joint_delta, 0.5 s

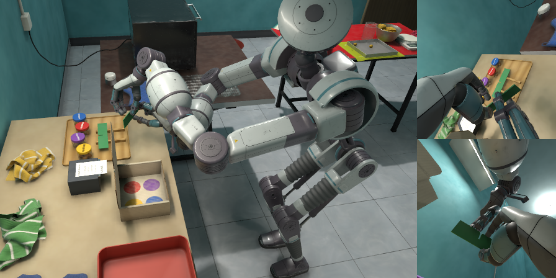R joints 75 42 -73 111 -71 -94 92, 772 -204 167, 89 -45 -6, 5 -3 100, 21, tips 22 31 153, 22 88 154, 9 56 78. L joints 107 7 -65 87 41 -94 34, 805 -173 201, 6 24 -97, -89 46 6, 19, tips 22 -38 153, 30 -77 155, 6 -78 155. Torso joints 363. Base. Camera 803 1108 1047, -21 -76 -62, -97 22 5

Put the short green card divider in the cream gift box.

R500500500500500500500485t500509498i501491498m500500500 L485508493503487514498501t500500500i500500500m500500500
